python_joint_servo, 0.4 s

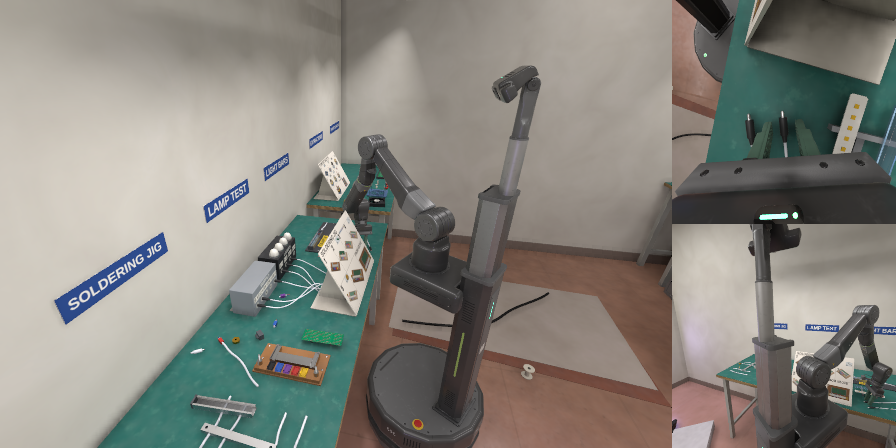R joints 8 63 85 12 46 -157, 495 -93 794, -21 18 -96, 66 75 0, 32. Torso joints 528. Base. Camera -454 1100 1666, 62 -65 -43, -73 -69 -1
arm.servo_j([0.143, 1.096, 1.492, 0.210, 0.803, -2.734])
arm.gripper.move(0.032)
torso.move(0.528)
base.move(0.000, 0.000, 0.000)

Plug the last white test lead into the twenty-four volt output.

arm.servo_j([0.143, 1.097, 1.491, 0.210, 0.801, -2.732])
arm.gripper.move(0.000)
